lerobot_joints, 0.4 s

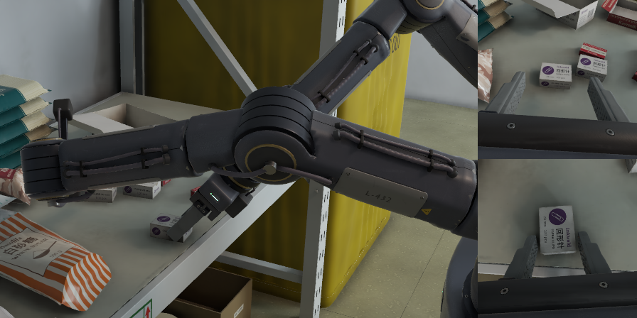R joints -36 65 14 76 -81 46 -91, 563 179 22, 63 8 -77, 12 -99 0, 48. L joints 17 66 4 36 46 72 80, 731 190 78, 34 -85 -41, -93 -37 0, 75. Torso joints 123. Camera 38 1147 584, 38 -84 -38, -91 -42 4
{"right_j1.pos": -36.2, "right_j2.pos": 64.9, "right_j3.pos": 13.7, "right_j4.pos": 76.4, "right_j5.pos": -80.5, "right_j6.pos": 46.1, "right_j7.pos": -91.0, "right_grip.pos": 44, "left_j1.pos": 16.6, "left_j2.pos": 66.4, "left_j3.pos": 4.0, "left_j4.pos": 35.8, "left_j5.pos": 45.5, "left_j6.pos": 72.0, "left_j7.pos": 79.7, "left_grip.pos": 68, "t1.pos": 123.3}

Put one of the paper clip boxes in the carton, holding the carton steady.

{"right_j1.pos": -36.3, "right_j2.pos": 63.2, "right_j3.pos": 14.3, "right_j4.pos": 76.9, "right_j5.pos": -79.3, "right_j6.pos": 47.1, "right_j7.pos": -92.2, "right_grip.pos": 33, "left_j1.pos": 16.5, "left_j2.pos": 66.6, "left_j3.pos": 4.0, "left_j4.pos": 35.4, "left_j5.pos": 45.5, "left_j6.pos": 72.1, "left_j7.pos": 79.9, "left_grip.pos": 94, "t1.pos": 123.4}
